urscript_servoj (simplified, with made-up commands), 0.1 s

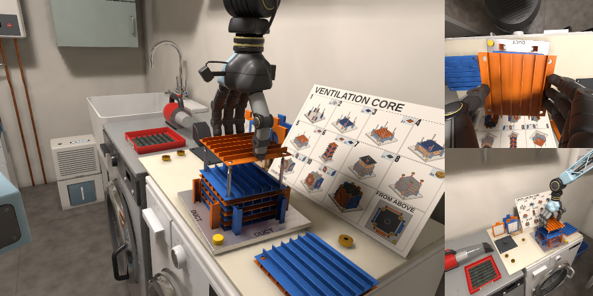R joints 50 22 38 119 -17 45 -67, 579 -165 199, 1 1 -100, 41 91 2, 114, tips 0 -71 176, 30 66 178, 0 66 178, -30 66 178. Torso joints 528. Base. Camera 92 -519 402, 71 60 -36, 65 -76 3
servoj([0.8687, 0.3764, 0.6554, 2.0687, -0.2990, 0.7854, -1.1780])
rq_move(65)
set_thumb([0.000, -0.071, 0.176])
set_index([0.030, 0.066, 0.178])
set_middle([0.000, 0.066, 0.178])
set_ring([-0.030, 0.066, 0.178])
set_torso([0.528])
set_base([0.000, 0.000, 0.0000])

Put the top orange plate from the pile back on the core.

servoj([0.8529, 0.3731, 0.6454, 2.0749, -0.3138, 0.7787, -1.1510])
rq_move(90)
set_thumb([0.000, -0.052, 0.176])
set_index([0.030, 0.055, 0.178])
set_middle([0.000, 0.056, 0.178])
set_ring([-0.030, 0.057, 0.178])
set_base([0.000, 0.000, 0.0002])
